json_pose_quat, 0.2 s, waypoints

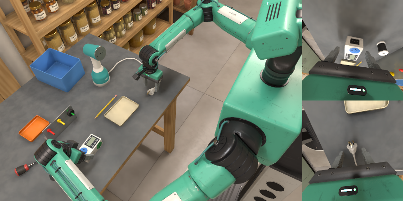R 551 -88 897, 0 1 -100, 100 -4 0, 57. L 618 370 906, 0 -50 -87, 100 2 -1, 84. Base. Camera 83 603 1863, 35 -50 -79, -86 -51 -5
{"right": {"position": [0.551, -0.088, 0.897], "rotation": [0.004, -0.721, -0.693, -0.005], "gripper": 0.057}, "left": {"position": [0.618, 0.370, 0.906], "rotation": [0.181, 0.675, 0.691, -0.184], "gripper": 0.084}, "base": [0.000, 0.000, 0.000]}

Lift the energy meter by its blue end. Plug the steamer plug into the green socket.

{"right": {"position": [0.550, -0.089, 0.874], "rotation": [0.004, -0.720, -0.694, -0.005]}, "left": {"position": [0.620, 0.362, 0.886], "rotation": [0.181, 0.676, 0.691, -0.183]}}
